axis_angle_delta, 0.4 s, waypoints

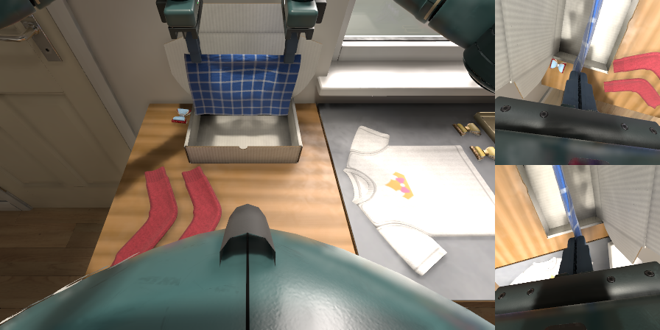R 596 -88 261, 15 1 -99, 99 0 15, 2. L 596 109 263, 15 -1 -99, -99 0 -15, 2. Base. Head 0 53. Camera 104 0 530, 60 0 -80, 0 -100 0

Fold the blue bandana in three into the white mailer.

right position: 1.1 -0.1 0.0; rotation: -0.04 -1.00 0.03 0.8; gripper: 0.1
left position: 1.0 0.0 -0.1; rotation: 0.00 -1.00 -0.02 0.8; gripper: 0.0
base: 0.0 0.0 0.0
